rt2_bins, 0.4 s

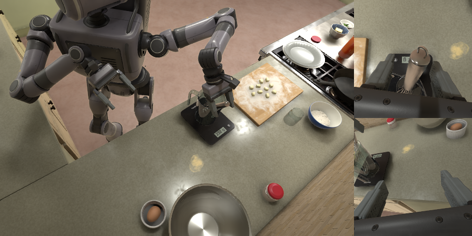R 332 163 203, 40 76 -51, 84 -53 -13, 94. L 313 545 204, 29 44 -85, 61 -77 -19, 64. Camera 792 380 838, -54 0 -84, -13 99 8

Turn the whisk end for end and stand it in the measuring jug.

0 128 128 128 128 128 128 0 117 110 162 128 128 128 82
